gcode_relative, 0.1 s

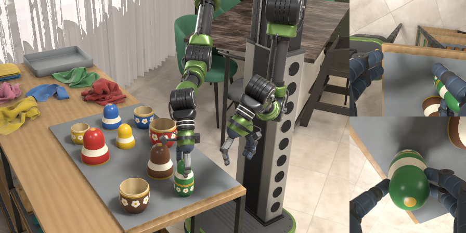R 556 308 116, 1 -3 -100, -41 -91 3, 40, tips 0 -29 144, 12 29 146, -12 29 146. L 425 421 177, 0 0 -100, 100 0 0, 65, tips 0 42 145, 12 -41 147, -12 -41 147. Base. Camera 1256 1344 977, -48 -74 -47, -84 54 0

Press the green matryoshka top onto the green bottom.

T1 G91 G1 X-0.2 Y0.0 Z-4.5 A0.0 B0.0 C0.0 S25.8
T2 G91 G1 X0.0 Y0.0 Z0.0 A0.0 B0.0 C0.0 S65.8
